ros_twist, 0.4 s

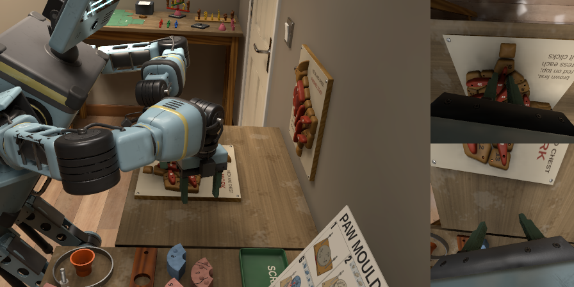R 494 -251 82, 0 0 -100, 93 36 0, 70. L 396 -49 51, 17 -3 -98, 19 98 0, 20. Camera 465 -1131 695, 6 88 -47, 100 -4 6

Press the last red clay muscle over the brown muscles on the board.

right_twist: {linear: {x: 0.000, y: 0.000, z: 0.000}, angular: {x: 0.00, y: 0.00, z: 0.00}}
right_gripper: {position: 0.070}
left_twist: {linear: {x: 0.030, y: -0.009, z: 0.016}, angular: {x: 0.05, y: 0.31, z: 0.00}}
left_gripper: {position: 0.020}
